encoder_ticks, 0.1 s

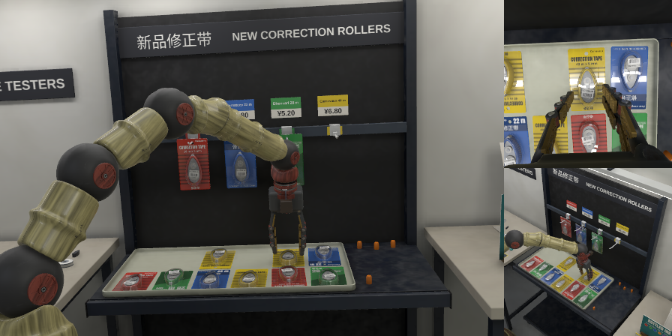R joints 33 41 14 61 9 54 137, 715 -403 51, 20 2 -98, 9 -100 0, 62. Torso joints 39. Base. Camera -862 -551 566, 97 15 -18, 14 -99 -5
2425,2513,2211,2743,2151,2667,3607,62,39,0,0,2048

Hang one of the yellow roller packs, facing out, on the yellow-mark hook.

2423,2520,2219,2746,2151,2645,3606,62,39,0,0,2048
